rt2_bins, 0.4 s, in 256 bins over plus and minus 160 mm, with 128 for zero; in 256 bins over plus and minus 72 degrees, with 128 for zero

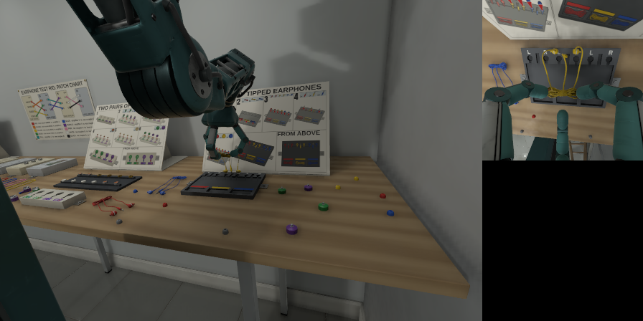R 156 466 87, -10 3 -99, 65 -76 -9, 44, tips 0 -34 140, 28 16 137, -21 12 135. Base. Camera 216 -126 255, -1 96 -30, 100 -2 -10

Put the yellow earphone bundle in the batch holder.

0 120 102 107 128 128 128 205 128 128 128 128 128 128 128 128 128 128 128 128
